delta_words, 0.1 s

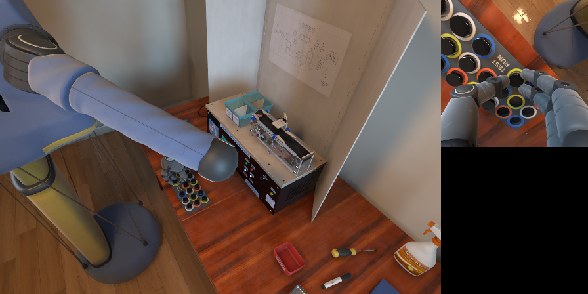R -226 1037 789, 0 100 0, -95 0 30, 18, tips 0 -20 176, 15 20 178, -15 19 178. Base. Camera 1077, 0 71 71, 100 -1 0

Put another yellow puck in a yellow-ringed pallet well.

R left 1 down 4 tipaway 0 close 15t500507497i500494498m500495498
